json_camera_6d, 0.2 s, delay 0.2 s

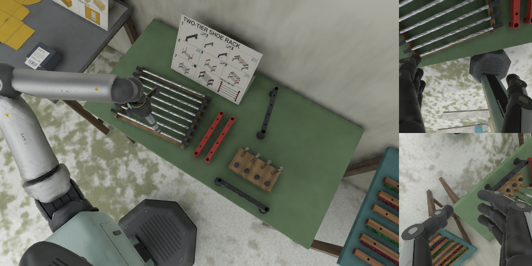R 303 555 836, -11 -12 99, -44 -89 -15, 37, tips 0 -28 145, 23 27 147, 0 27 147, -23 27 147. L -208 -66 1023, 1 29 96, 65 73 -23, 126, tips 0 76 145, 23 -74 147, 0 -74 147, -23 -74 147. Base. Camera 1260, -1 -29 -96
{"right": {"position": [0.303, 0.555, 0.836], "rotation": [-0.893, 0.449, -0.043, -0.438, -0.886, -0.150], "gripper": 0.037, "thumb": [0.000, -0.028, 0.145], "index": [0.023, 0.027, 0.147], "middle": [0.000, 0.027, 0.147], "ring": [-0.023, 0.027, 0.147]}, "left": {"position": [-0.208, -0.066, 1.023], "rotation": [0.764, -0.620, 0.180, 0.646, 0.729, -0.226], "gripper": 0.126, "thumb": [0.000, 0.076, 0.145], "index": [0.023, -0.074, 0.147], "middle": [0.000, -0.074, 0.147], "ring": [-0.023, -0.074, 0.147]}, "base": [0.000, 0.000, 0.000]}

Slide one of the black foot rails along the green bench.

{"right": {"position": [0.284, 0.524, 0.866], "rotation": [-0.877, 0.478, -0.054, -0.435, -0.837, -0.333], "gripper": 0.038, "thumb": [0.000, -0.028, 0.145], "index": [0.023, 0.028, 0.147], "middle": [0.000, 0.028, 0.147], "ring": [-0.023, 0.028, 0.147]}, "left": {"position": [-0.208, -0.066, 1.023], "rotation": [0.764, -0.620, 0.179, 0.646, 0.729, -0.226], "gripper": 0.126, "thumb": [0.000, 0.076, 0.145], "index": [0.023, -0.074, 0.147], "middle": [0.000, -0.074, 0.147], "ring": [-0.023, -0.074, 0.147]}, "base": [0.000, 0.000, 0.000]}
